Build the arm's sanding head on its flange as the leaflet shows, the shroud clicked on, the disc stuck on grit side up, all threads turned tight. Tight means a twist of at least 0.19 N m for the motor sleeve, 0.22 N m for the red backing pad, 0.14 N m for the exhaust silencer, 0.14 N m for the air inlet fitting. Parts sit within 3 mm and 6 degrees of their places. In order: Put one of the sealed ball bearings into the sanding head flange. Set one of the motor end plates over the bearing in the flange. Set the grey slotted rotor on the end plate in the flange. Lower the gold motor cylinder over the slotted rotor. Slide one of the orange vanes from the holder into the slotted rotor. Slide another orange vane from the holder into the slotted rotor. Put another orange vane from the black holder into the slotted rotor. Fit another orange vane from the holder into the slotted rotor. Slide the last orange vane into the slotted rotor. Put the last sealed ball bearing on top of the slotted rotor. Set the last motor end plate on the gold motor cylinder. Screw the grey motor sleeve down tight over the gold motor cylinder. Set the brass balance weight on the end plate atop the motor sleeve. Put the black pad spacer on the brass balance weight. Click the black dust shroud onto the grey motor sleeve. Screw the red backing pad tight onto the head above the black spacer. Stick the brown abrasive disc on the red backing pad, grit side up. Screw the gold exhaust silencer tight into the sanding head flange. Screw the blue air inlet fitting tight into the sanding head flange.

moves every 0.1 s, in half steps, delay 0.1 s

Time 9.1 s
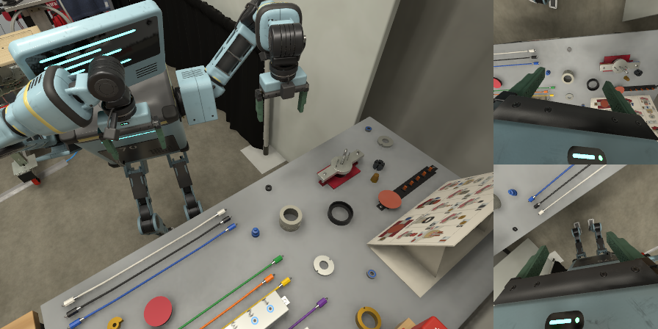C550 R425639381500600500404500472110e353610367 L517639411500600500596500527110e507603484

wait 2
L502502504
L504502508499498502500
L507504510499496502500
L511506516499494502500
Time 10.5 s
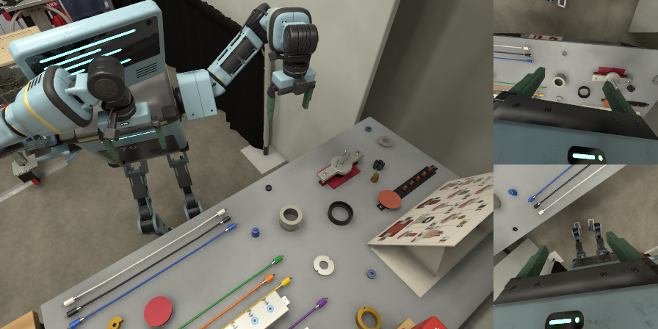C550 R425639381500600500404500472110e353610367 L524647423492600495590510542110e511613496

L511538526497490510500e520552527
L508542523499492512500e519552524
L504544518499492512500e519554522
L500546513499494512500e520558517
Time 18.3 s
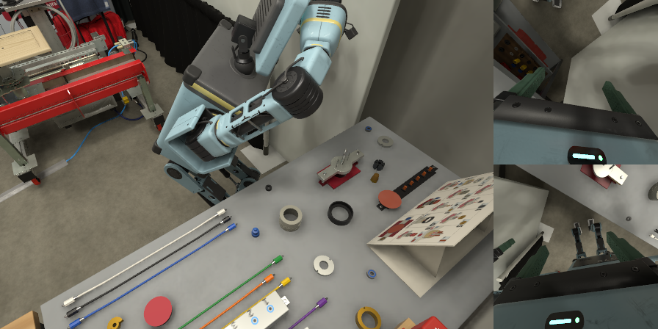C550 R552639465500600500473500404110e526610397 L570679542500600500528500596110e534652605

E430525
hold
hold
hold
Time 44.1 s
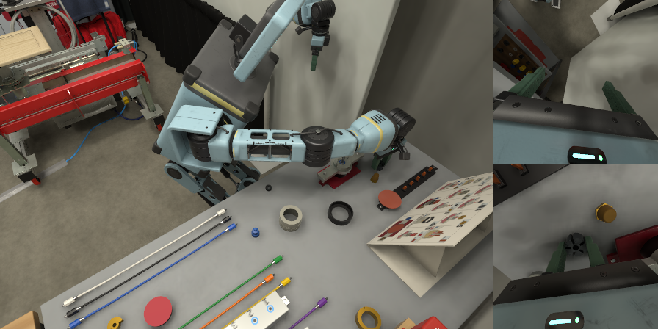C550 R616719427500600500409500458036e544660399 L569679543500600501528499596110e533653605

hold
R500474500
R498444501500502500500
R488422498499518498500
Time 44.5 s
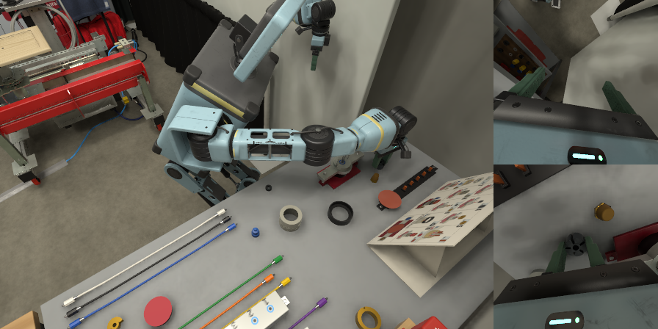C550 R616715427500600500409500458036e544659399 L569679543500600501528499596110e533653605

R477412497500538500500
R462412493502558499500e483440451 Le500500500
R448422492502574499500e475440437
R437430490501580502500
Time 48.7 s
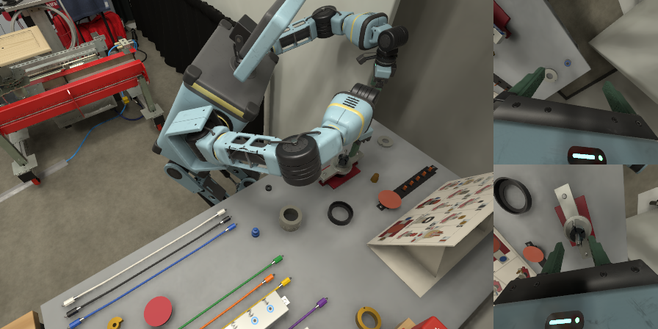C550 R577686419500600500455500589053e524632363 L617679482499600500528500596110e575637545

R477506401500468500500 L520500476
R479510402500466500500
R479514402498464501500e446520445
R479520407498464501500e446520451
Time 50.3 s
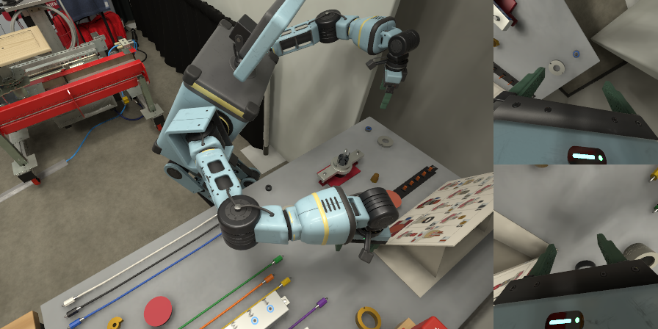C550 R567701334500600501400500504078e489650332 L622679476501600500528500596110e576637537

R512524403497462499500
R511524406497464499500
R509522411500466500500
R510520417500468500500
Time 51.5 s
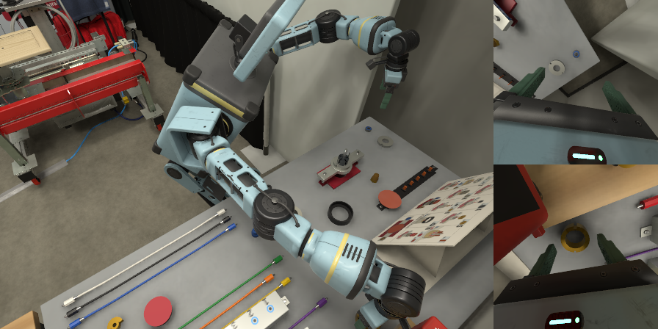C550 R571711295501600500411500455078e508657341 L622679476501600500528500596110e576637537

hold
R501512502
R500530504
R500538504
R501534502
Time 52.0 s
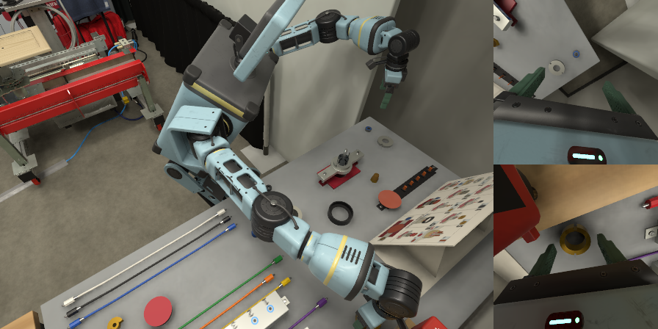C550 R571715295500600500411500455078e508658340 L622679476500600500528500596110e576637537

R500524500
hold
hold
R500500500500500500460
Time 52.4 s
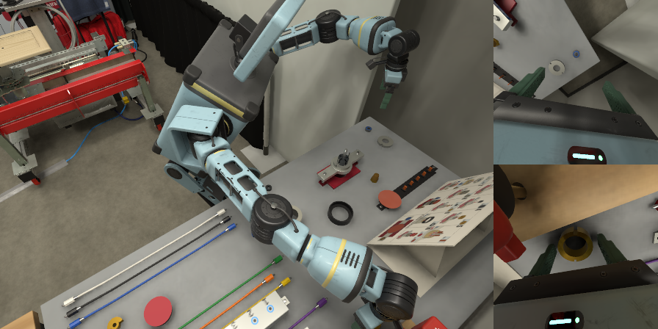C550 R571719295501600500411500455078e507661340 L622679476500600500528500596110e576637537

R500500500500500500460
R500500500500500500460
R500500500500500500460
R500500500500500500490
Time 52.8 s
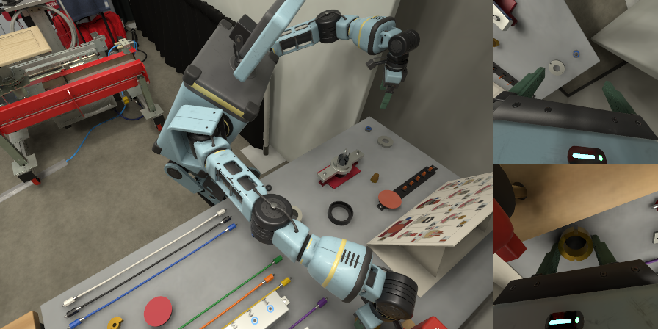C550 R571719295501600500411500455059e507661340 L622679476501600500528500596110e576637537

R500500500500500500490
R500500500500500500490
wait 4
R500470509
R499444518
R496448541500506500500
R492466562500512500500e449472472
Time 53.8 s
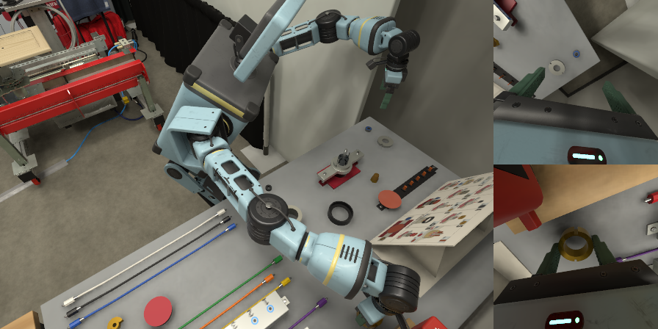C550 R571712298501600500410500456059e505658338 L622679476500600500528500596110e576637537

R492472576502516499500
R491472589503522501500
R491470600503528501500
R491468604500530500500
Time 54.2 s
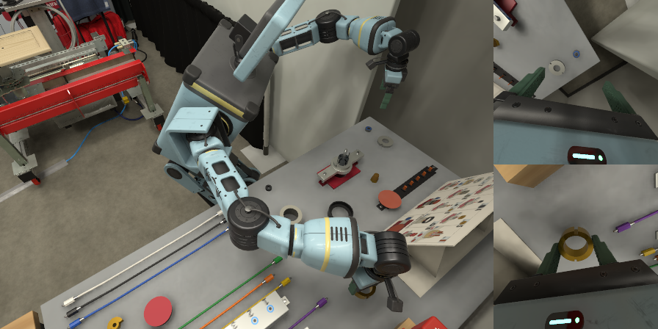C550 R569706316500600500405500469059e494653333 L622679476500600500528500596110e576637537

R491470604500530500500
R490470602503528501500
R491468604503528501500e499482503
R495468603502528499500e507480506
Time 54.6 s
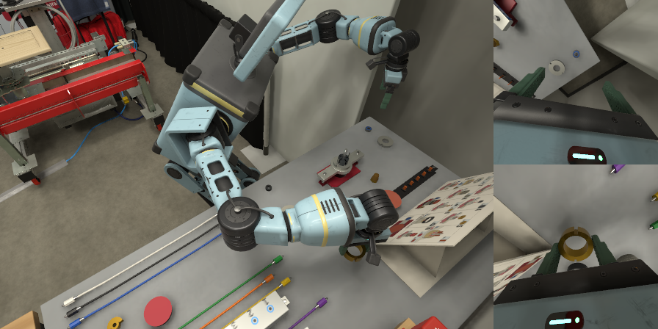C550 R566700339500600500400500491059e489651332 L622679476500600500528500596110e576637537

R499470603500528500500e516476511
R504468605500530500500
R509468605500530500500
R512470604503528501500
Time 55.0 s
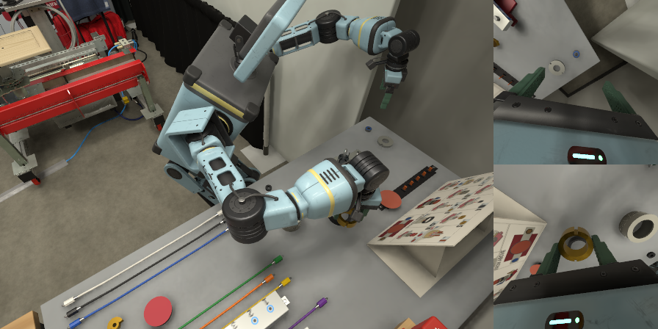C550 R566694359501600499401501511059e493646334 L622679476500600500528500596110e576637537

R515470600502528499500
R520468600500528500500e552466539
R522468602500528500500
R522470602500528500500
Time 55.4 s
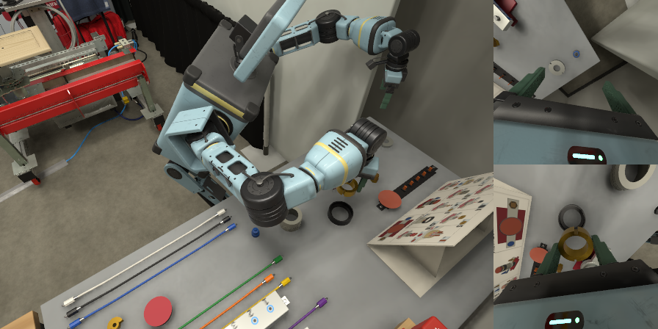C550 R570686384500600500406500535059e503640341 L622679476501600500528500596110e576637537

R522476600502528499500
R524484601502528499500
R522494600500528500500e553478562
R522504600500528500500e550480565
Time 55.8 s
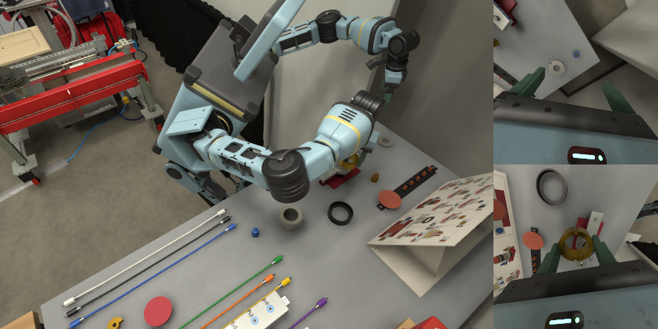C550 R575683407500600500416500554059e516635353 L622679476500600500528500596110e576637537

R520514585499524498500
R511528545500516500500
R504534514502508499500
R500522500
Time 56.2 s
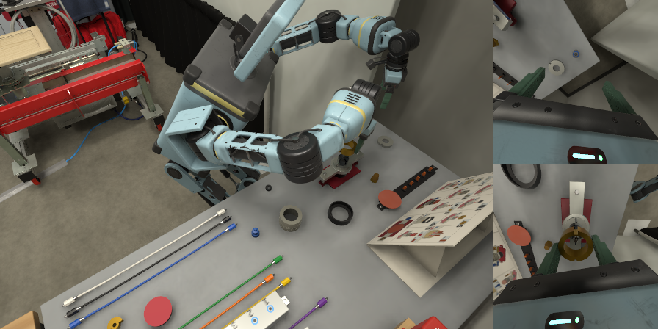C550 R578687422500600500426500567059e525633365 L622679476500600500528500596110e576637537

R499508498
hold
hold
hold
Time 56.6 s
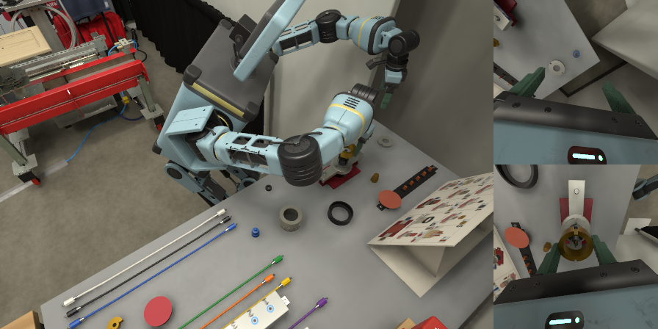C550 R578689422500600501426500567059e526634364 L622679476500600500528500596110e576637537

R500512500
R500524500
R500524500
R500516500
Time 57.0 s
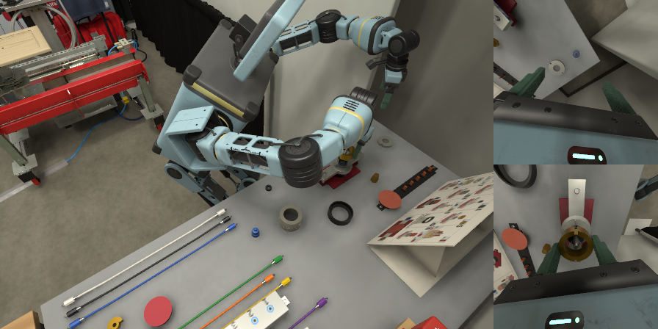C550 R578692422500600500426500567059e526636364 L622679476501600500528500596110e576637537

R498512501
R500512500
R500512500
R500512500
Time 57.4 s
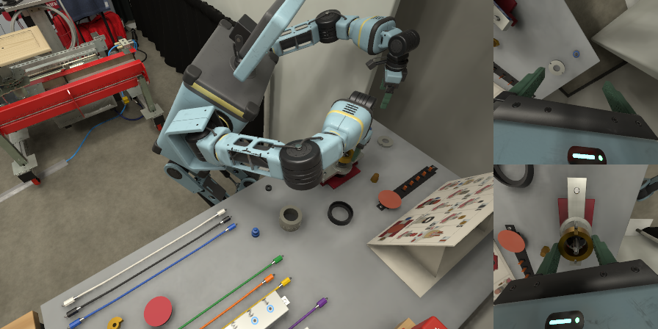C550 R578696422500600500426500567059e527638363 L622679476501600500528500596110e576637537

hold
hold
hold
R500510500
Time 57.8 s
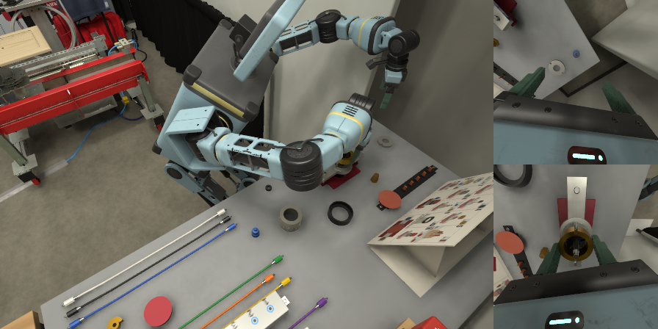C550 R578698422500600501426500567059e527638363 L622679476500600500528500596110e576637537

R500522500
R500524500
R500516500
hold
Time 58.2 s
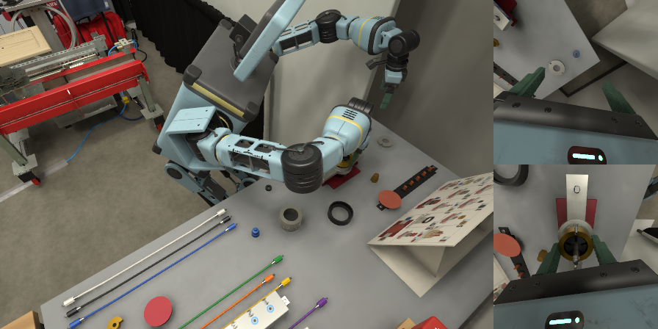C550 R578702422500600501426500567059e527640363 L622679476500600500528500596110e576637537

R500502500500500500511
hold
hold
hold
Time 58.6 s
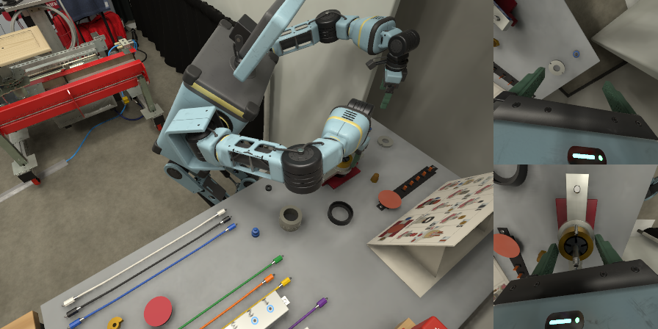C550 R578703422500600500426500567070e527641363 L622679476501600500528500596110e576637537

R500494500
R500466500e495478504
R499434498e488462503
R497414488
R492412473
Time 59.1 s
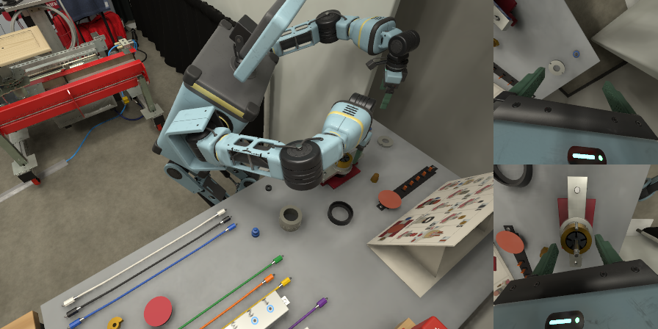C550 R578698421500600500426500567070e526637363 L622679476500600500528500596110e576637537

R486446438
R481480406
R478496394
R475496393e440506441
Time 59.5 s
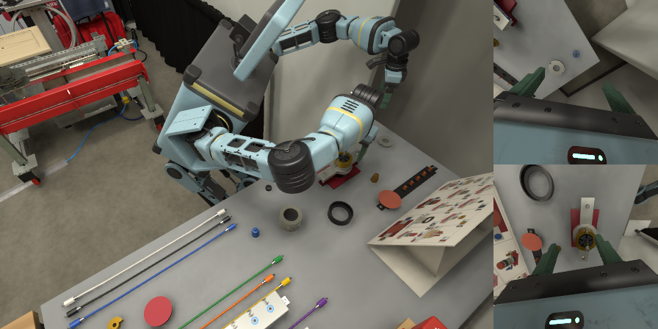C550 R575683408500600500426500567070e518633356 L622679476500600500528500596110e576637537

R475496393
R476494395
R478496394
R477496392
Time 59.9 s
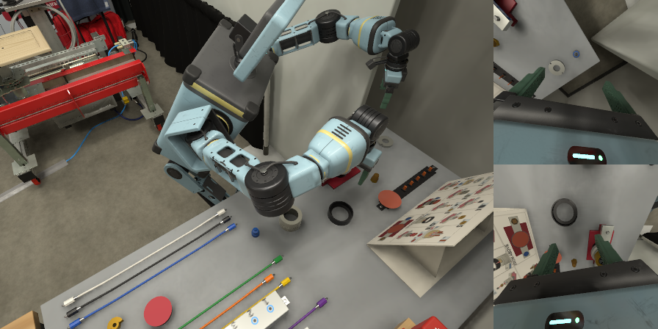C550 R570682385500600501426500567070e505636343 L622679476501600500528500596110e576637537

R475496393e447512469
R477496392e451512473
R478494394e455510478
R478496394
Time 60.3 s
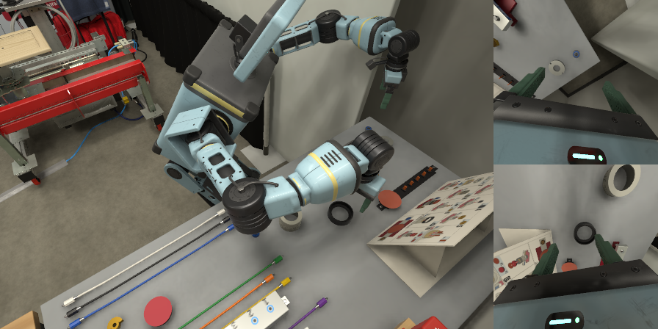C550 R566681364500600500426500567070e493639336 L622679476500600500528500596110e576637537

R477496392
R476496395
R477496397
R478496400
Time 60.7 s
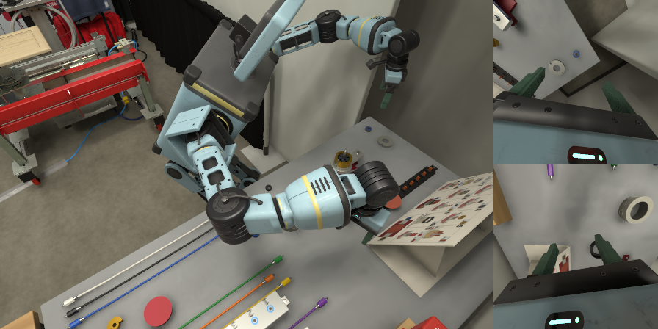C550 R561680340500600500426500567070e484642332 L622679476501600500528500596110e576637537

R482496418
R489498444e496494500
R494498470
hold
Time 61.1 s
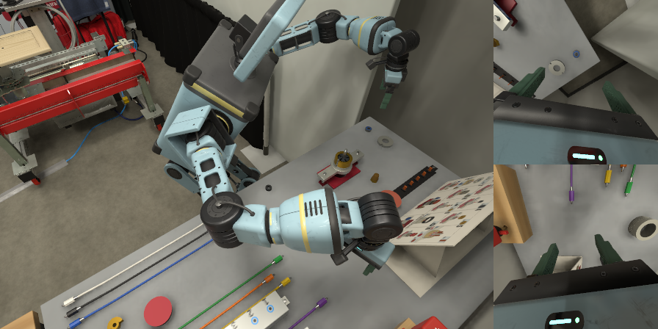C550 R556679319500600500426500567070e482643331 L622679476501600500528500596110e576637537

hold
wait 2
B500500499
B500501493
B502503483
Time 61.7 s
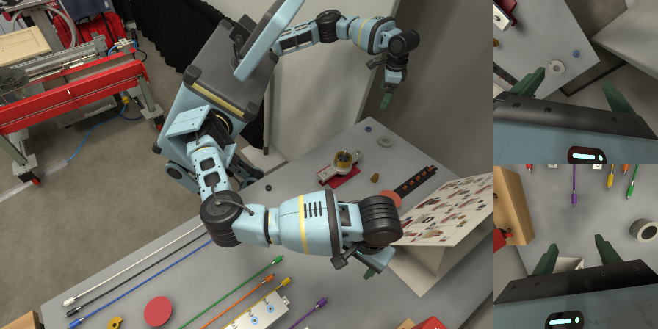C550 R556679318500600500426500567070e481643331 L622679476500600500528500596110e576637537

B503506471
B504508459
B506510449
R500500500 B507512440
